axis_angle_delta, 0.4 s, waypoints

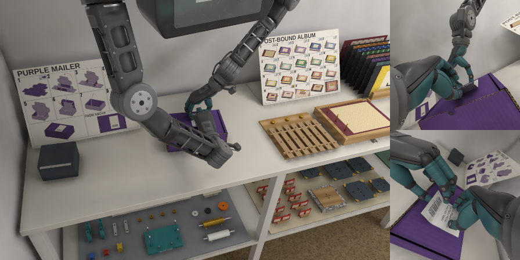R 130 -80 87, 0 1 -100, 32 95 1, 36, tips 15 24 124, 21 76 126, 4 74 125, -12 76 122. L 72 -58 110, 76 -16 -63, -63 8 -77, 28, tips 16 -24 124, 24 -68 125, 6 -68 125, -10 -41 66. Base. Camera -752 426 908, 66 -36 -66, -46 -89 3

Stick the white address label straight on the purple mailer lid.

right position: -0.1 -0.3 -0.4; rotation: -0.96 0.18 -0.20 0.5; gripper: 4.2; thumb: -0.1 -0.6 0.1; index: 0.1 -0.1 0.0; middle: 0.0 0.2 0.1
left position: -2.7 1.7 1.1; rotation: -0.06 1.00 0.06 0.5; gripper: 2.8; thumb: -0.1 -0.1 0.0; index: 0.0 0.1 0.0; middle: 0.0 0.0 0.0; ring: 0.0 0.0 0.0
base: 0.0 0.0 0.0
